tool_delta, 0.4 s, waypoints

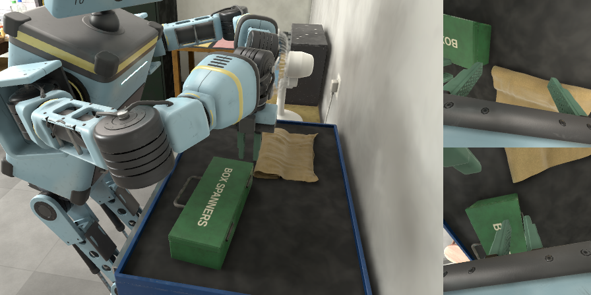R 65 436 667, 1 100 0, 97 -1 -25, 22. L 76 444 816, -13 94 -31, 29 34 89, 110. Base. Camera 545, 0 53 85, 100 0 0

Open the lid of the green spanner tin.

R445413500501500503500 L512465536530524415500 B500500500
